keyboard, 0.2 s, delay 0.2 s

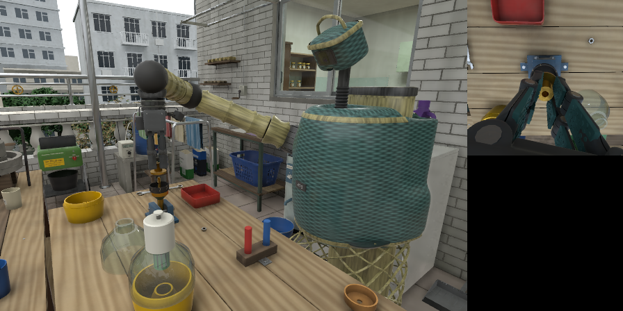R -216 208 740, 1 100 0, 31 -1 -95, 17. Camera 390, 0 25 97, 100 0 0

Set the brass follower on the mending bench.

> d20 r1 x17
